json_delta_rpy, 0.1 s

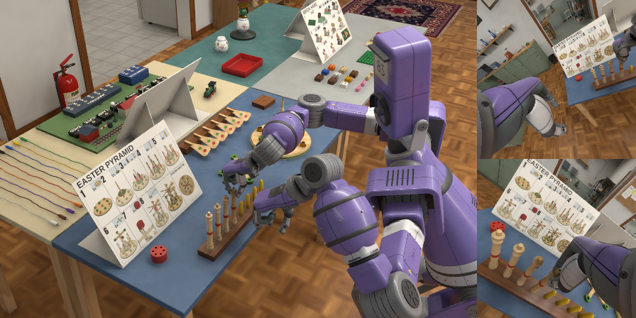R 577 40 153, 4 -1 -100, 97 -25 5, 5, tips 15 31 124, 16 58 125, 7 44 71, -10 40 62. L 383 359 342, 0 0 -100, -100 -4 0, 24, tips 15 -19 124, 15 -75 126, 6 -43 74, -10 -40 66. Base. Camera 195 1227 1167, 24 -78 -58, -96 -29 0

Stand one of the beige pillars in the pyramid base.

{"right": {"grip": 0.00, "ring": {"ring_x": 0.0, "ring_y": 0.0, "ring_z": -1.6}}}
